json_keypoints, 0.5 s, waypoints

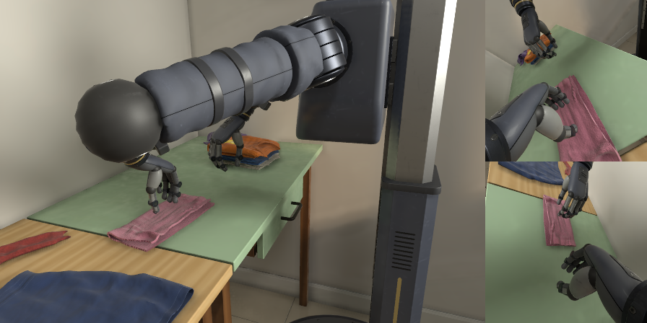R 350 -32 882, -7 -8 -99, 65 76 -10, 26, tips 15 26 124, 21 67 125, 5 67 125, -12 68 121, -27 70 109. L 411 205 858, 0 1 -100, 7 100 1, 46, tips 15 -16 124, 21 -78 125, 4 -77 125, -13 -78 121, -28 -79 109. Base. Camera -75 823 1201, 39 -87 -31, -92 -40 -4
{"right": {"points": [357.9, -22.9, 1001.5, 335.0, -49.5, 884.5, 364.6, -14.7, 879.8], "thumb": [14.7, 26.3, 124.1], "index": [21.1, 67.2, 125.5], "middle": [4.5, 67.2, 125.5], "ring": [-12.4, 67.8, 121.3], "little": [-27.3, 70.0, 109.4]}, "left": {"points": [411.5, 204.3, 977.5, 413.4, 238.4, 857.9, 408.7, 172.5, 857.2], "thumb": [14.8, -16.2, 124.5], "index": [21.1, -77.5, 125.3], "middle": [4.2, -77.2, 125.2], "ring": [-12.5, -78.0, 121.3], "little": [-27.6, -79.4, 108.9]}, "base": [0.0, 0.0, 0.000]}

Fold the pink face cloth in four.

{"right": {"points": [358.1, -23.1, 1001.5, 335.0, -49.8, 884.4, 364.9, -14.8, 879.7], "thumb": [14.6, 26.4, 124.1], "index": [21.1, 66.9, 125.2], "ring": [-13.0, 67.8, 121.3], "little": [-27.2, 70.1, 109.4]}, "left": {"points": [415.3, 194.8, 968.4, 417.7, 228.1, 848.4, 411.8, 161.9, 848.3], "thumb": [15.0, -15.9, 124.4], "index": [21.0, -77.6, 125.3], "middle": [4.2, -77.3, 125.1], "ring": [-12.5, -78.0, 121.2], "little": [-27.6, -79.6, 108.9]}}
